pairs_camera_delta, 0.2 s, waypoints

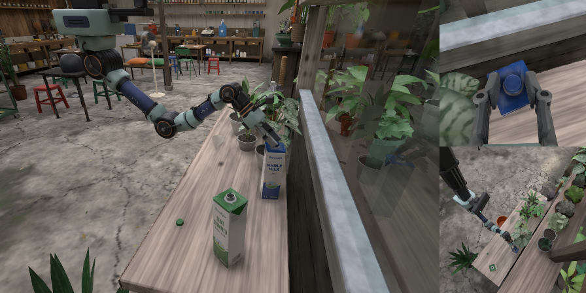R 198 -23 859, 67 74 0, -46 42 -78, 36. Base. Camera 1449, 1 -88 -48

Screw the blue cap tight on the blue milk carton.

position x=+1 y=+1 z=-1 rotation rx=+0.3 ry=-14.8 rz=-8.3
